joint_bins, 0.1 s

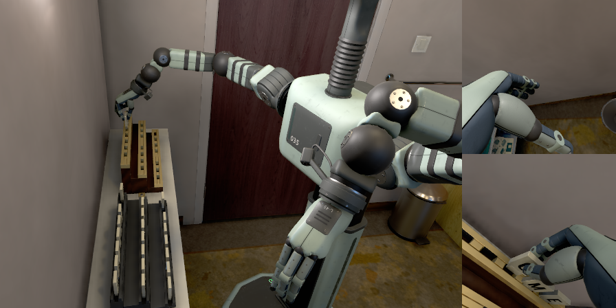R joints 148 97 37 74 56 9 -90, 419 -650 183, 1 0 -100, 90 -43 0, 3, tips 13 30 105, 21 45 106, 6 47 105, -9 36 47. L joints 164 54 46 111 79 -9 -27, 461 341 433, 0 0 -100, -96 -29 0, 81, tips 13 10 103, 18 -89 104, 3 -89 105, -11 -90 102. Torso joints 802. Base. Camera 767 573 862, -48 -68 -55, -85 52 10

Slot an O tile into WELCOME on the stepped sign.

127 128 126 128 126 128 129 0 128 128 128 128 128 128 128 128 128 128 128 128 128 128 128 128 128 128 128 255 128 128 128 128 128 128 128 128 128 128 128 128 128 128 128 128
